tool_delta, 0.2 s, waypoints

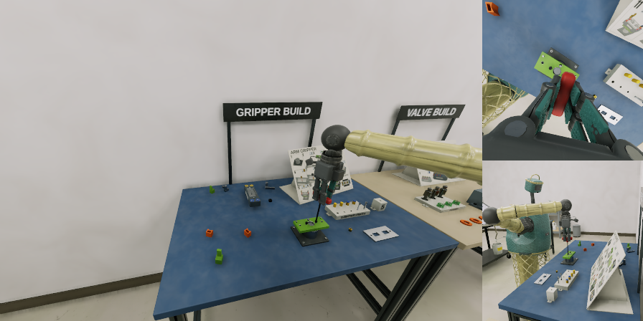R 311 369 515, -1 100 -1, 89 1 45, 19. Base. Camera 560, 0 39 92, 100 0 0

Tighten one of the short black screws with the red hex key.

R501500500500500500481 B500500500
